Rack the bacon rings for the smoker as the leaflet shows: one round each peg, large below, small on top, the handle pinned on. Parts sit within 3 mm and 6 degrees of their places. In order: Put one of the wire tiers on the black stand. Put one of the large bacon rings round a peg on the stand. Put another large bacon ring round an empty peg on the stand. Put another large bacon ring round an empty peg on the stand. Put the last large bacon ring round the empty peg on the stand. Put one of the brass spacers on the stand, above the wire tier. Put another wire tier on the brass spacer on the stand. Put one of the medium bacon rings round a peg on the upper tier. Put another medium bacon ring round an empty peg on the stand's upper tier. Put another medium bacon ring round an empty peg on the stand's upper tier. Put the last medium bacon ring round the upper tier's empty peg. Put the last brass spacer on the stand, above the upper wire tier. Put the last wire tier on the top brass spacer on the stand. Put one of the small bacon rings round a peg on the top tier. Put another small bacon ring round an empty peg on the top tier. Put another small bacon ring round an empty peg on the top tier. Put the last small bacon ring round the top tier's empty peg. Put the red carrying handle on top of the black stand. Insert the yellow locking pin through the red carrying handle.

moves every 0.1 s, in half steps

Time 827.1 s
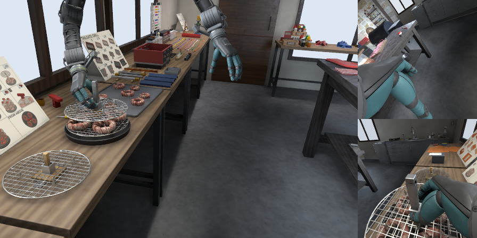C525 R425598488559580487479499402021t515528624i523564625m506564625r490544555e372527597 L547567502500600500438500578096t515512623i521394624m504394625r487393622e551528611

Rt501509498i499496499m500495498
R500496500t499500500i500499500m500499500
Rt500498500i500502500m500502500
R498494501t500496500i500504500m500504500
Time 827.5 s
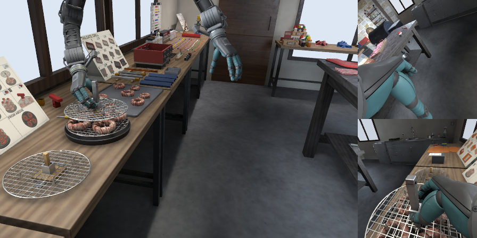C525 R425597487559580487479499402025t514525625i523565625m506565626r490544555e372527597 L547567502500600500438500578096t515512623i521394624m504394625r487393622e551528611

R486480504501500502500t501491500i500511500m500512500r500499502
R468464509502502503500t501479500i500522500m500522500r500497506
R441462524504510509500t500475500i500527500m500527500r500497506
R425470539504518514500m500519499r500498506e502456558
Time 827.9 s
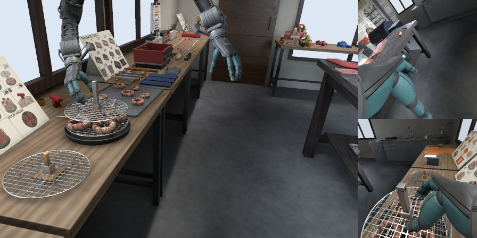C525 R416591491554583486475500403073t515503625i523591626m507591626r490541561e371523602 L547567502500600500438500578096t515512623i521394624m504394625r487393622e551528611

R416482550506524520500r500500505e501448561
R413486549507526522500r500500504e500448555
R415488548510526522500e500450548
R422490546509524521500e496452538
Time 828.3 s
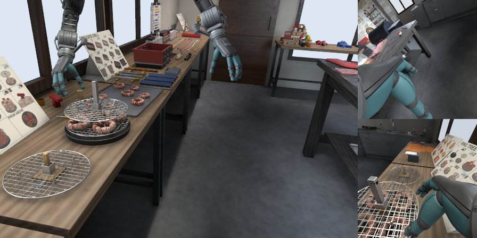C525 R398588501538591482458500409083t515497625i523596626m507596625r490540566e371512613 L547567502500600500438500578096t515512623i521394624m504394625r487393622e551528611

R436492537508518516500e493460526
R455496527505514511500e491472515
R477498512504508507500e494488506
hold
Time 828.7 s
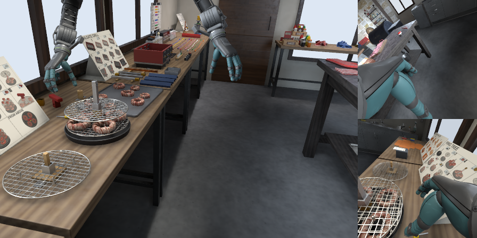C525 R390587505530594483450500413083t515497625i523596626m507596625r490540566e369506617 L547567502500600500438500578096t515512623i521394624m504394625r487393622e551528611

hold
R500500500
hold
B496504502
B490512506
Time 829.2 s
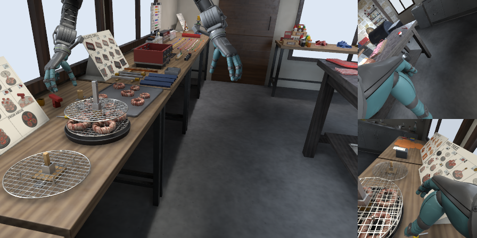C525 R390587505530594483451500413083t515497625i523596626m507596625r490540566e369506617 L547567502500600500438500578096t515512623i521394624m504394625r487393622e551528611

B482523510
B474532514
B467540517
B463546519
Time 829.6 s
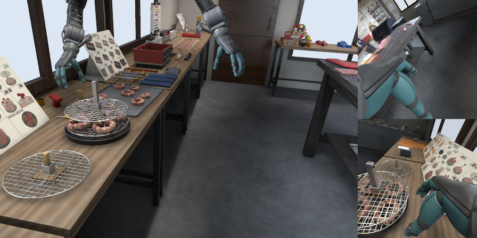C525 R397587518531594484454500411083t515497625i523596626m507596625r490540566e372506629 L554567521500600500435500576096t515512623i521394624m504394625r487393622e554528630

B460551521
B459554523
B459556523
B461555523
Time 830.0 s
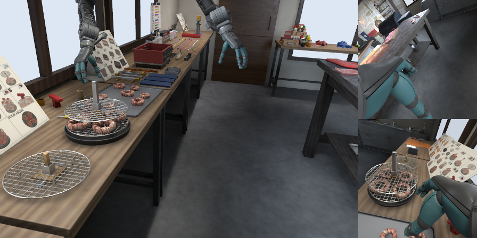C525 R409587542532594486460500409083t515497625i523596626m507596625r490540566e377506651 L566567555500600500430500572096t515512623i521394624m504394625r487393622e559528663

B465552521
B469547519
B474541516
B480533513
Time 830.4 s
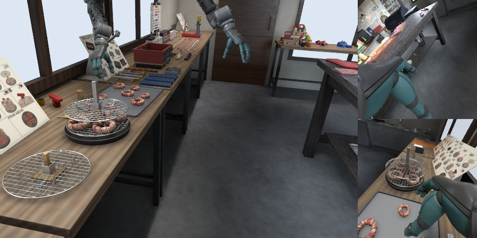C525 R420587563533594488465500406083t515497625i523596626m507596625r490540566e382506670 L576567585500600500426500568096t515512623i521394624m504394625r487393622e563528692

B486523510
B492512506
hold
hold
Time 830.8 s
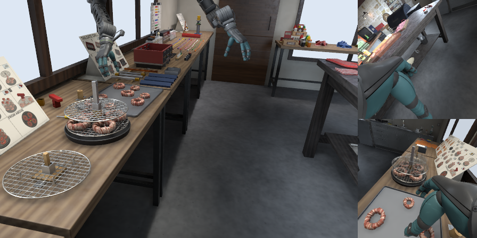C525 R423587570533594489466500406083t515497625i523596626m507596625r490540566e384506676 L579567595500600500425500566096t515512623i521394624m504394625r487393622e564528702

hold
hold
hold
hold
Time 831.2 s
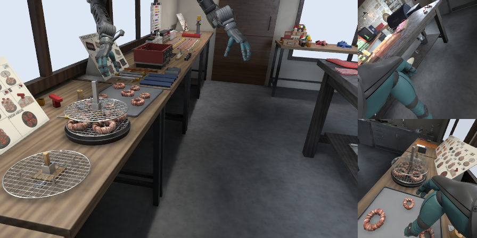C525 R423587569533594488466500406083t515497625i523596626m507596625r490540566e383506676 L579567594500600500425500566096t515512623i521394624m504394625r487393622e564528701

R492508495502508503500e502508496
R482518490503514508500e505518490
R472526482505522511500e507528481
R464532478507528515500e503534472
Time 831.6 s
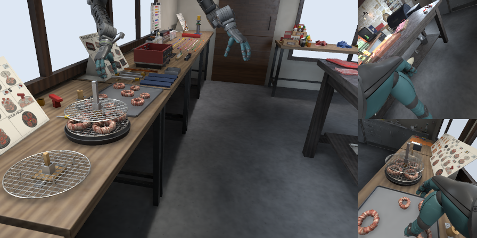C525 R420591568528595488458500409083t515497625i523596626m507596625r490540566e384509674 L579567594500600500425500566096t515512623i521394624m504394625r487393622e564528702

R460534476508532516500e496534460
R460536476510532515500e493534452
R460536476510532515500e505540456
R462536475511532514500e506542451
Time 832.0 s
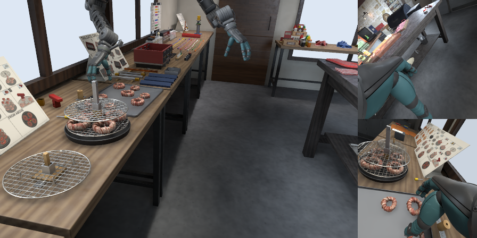C525 R411598562515598489438500421083t515497625i523596626m507596625r490540566e384516665 L579567594500600500425500566096t515512623i521394624m504394625r487393622e564528702

R462536475513532513500e493536438
R459536474513532513500e480526425
R460538476513530513500e475520418
R464540478513528513500e491522427
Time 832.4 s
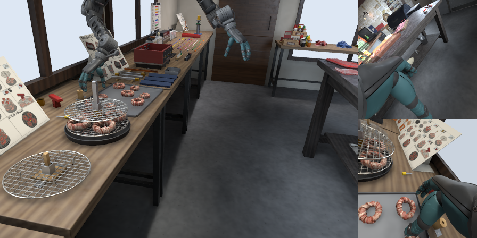C525 R402606557504600495422500437083t515497625i523596626m507596625r490540566e381522651 L579567594500600500425500566096t515512623i521394624m504394625r487393622e564528702

R473544484510520508500e507524452
R487542492505510504500
R497528499
R500510500
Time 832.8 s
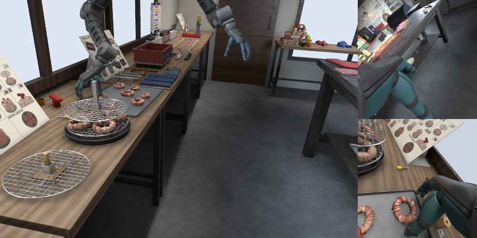C525 R399613555500600500416500445083t515497625i523596626m507596625r490540566e383526644 L579567594500600500425500566096t515512623i521394624m504394625r487393622e564528702

R500502500500500500500
hold
hold
R499498498e520512516
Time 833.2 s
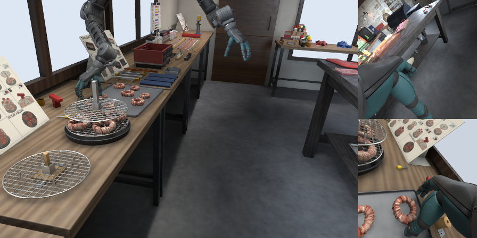C525 R398614555500600500416500445083t515497625i523596626m507596625r490540566e383526644 L579567594500600500425500566096t515512623i521394624m504394625r487393622e564528702

Re544522531
R503500501e557528537
Re562526534
Re565526530
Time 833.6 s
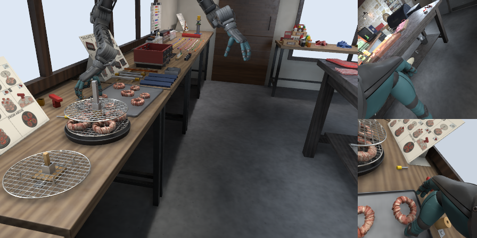C525 R398613555500600500416500445083t515497625i523596626m507596625r490540566e393531651 L579567594500600500425500566096t515512623i521394624m504394625r487393622e564528702

Re553520523
hold
hold
hold
